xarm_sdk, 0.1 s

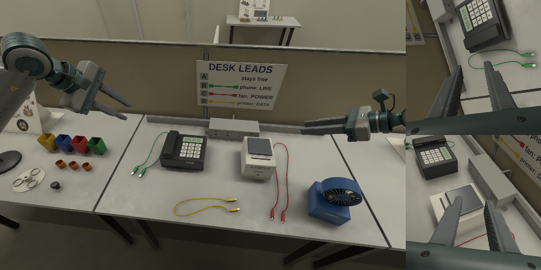R 629 -304 280, 40 71 -58, 85 -52 -5, 36. L 565 314 352, 44 -31 -84, -85 18 -50, 35. Base. Camera 132 9 720, 69 8 -72, 11 -99 0
right.set_servo_cartesian([628.9, -303.9, 280.4, -175.2, -54.2, 54.9])
right.set_gripper_position(238)
left.set_servo_cartesian([565.4, 314.4, 352.4, -149.1, -10.7, -108.1])
left.set_gripper_position(232)
base.move(0.0, 0.0, 0.0)

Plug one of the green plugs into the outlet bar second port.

right.set_servo_cartesian([648.4, -307.1, 263.0, -179.5, -45.6, 61.8])
left.set_servo_cartesian([570.6, 324.7, 312.2, -152.1, 1.4, -118.9])
base.move(0.0, -0.1, 0.0)
